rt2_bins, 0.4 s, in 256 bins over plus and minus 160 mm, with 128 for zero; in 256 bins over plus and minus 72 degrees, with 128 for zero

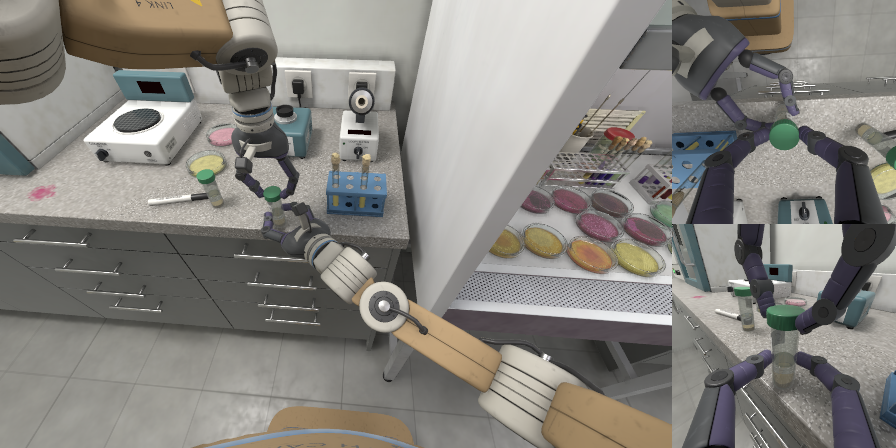R 495 162 40, 71 67 -21, 68 -73 0, 23, tips 0 -20 146, 0 19 146. L 497 166 97, 1 0 -100, 1 100 0, 29, tips 0 23 146, 0 -22 145. Camera 97 7 481, 65 5 -76, 8 -100 0

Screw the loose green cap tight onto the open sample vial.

0 128 128 128 128 128 128 239 128 128 128 128 128 128 129 130 127 128 128 50 226 128 128 128 128 128 128
